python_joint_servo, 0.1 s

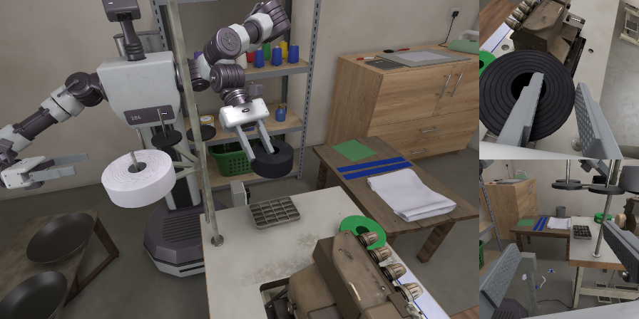R joints 48 57 -29 103 -57 53 -139, 459 -155 266, -10 99 -7, 96 11 27, 104. L joints 138 46 -126 117 -64 -25 -15, 626 312 302, 80 17 -58, 20 -98 -2, 38. Torso joints 606. Camera 1061 187 625, -80 13 -59, 21 98 -6
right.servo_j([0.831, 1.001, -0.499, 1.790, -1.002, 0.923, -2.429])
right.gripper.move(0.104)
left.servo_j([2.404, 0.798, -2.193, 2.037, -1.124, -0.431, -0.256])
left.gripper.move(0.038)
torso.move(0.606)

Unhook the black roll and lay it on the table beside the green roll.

right.servo_j([0.830, 1.001, -0.500, 1.790, -1.002, 0.924, -2.431])
left.servo_j([2.251, 0.880, -2.143, 1.966, -1.064, -0.537, -0.392])
left.gripper.move(0.017)
